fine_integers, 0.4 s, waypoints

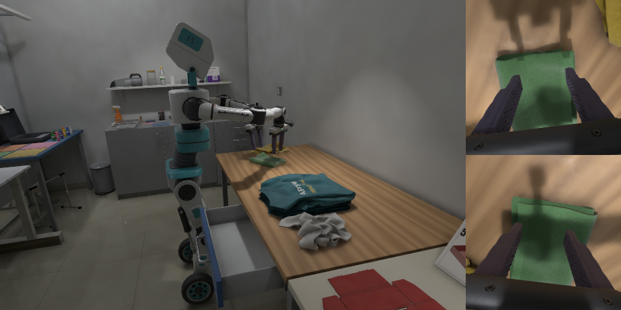R 571 -39 898, 1 16 -99, -86 -51 -9, 62. L 488 100 897, 14 -6 -99, 85 52 9, 64. Base. Camera -79 -1556 1381, 22 93 -29, 97 -24 -5
57131,-3917,89759,-26062,14774,985,6213,48768,9984,89749,14613,26029,227,6447,0,0,0

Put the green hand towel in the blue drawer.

50815,-7734,89723,-25385,14326,342,5414,42472,6101,89663,14343,25643,1445,5447,0,-1,0
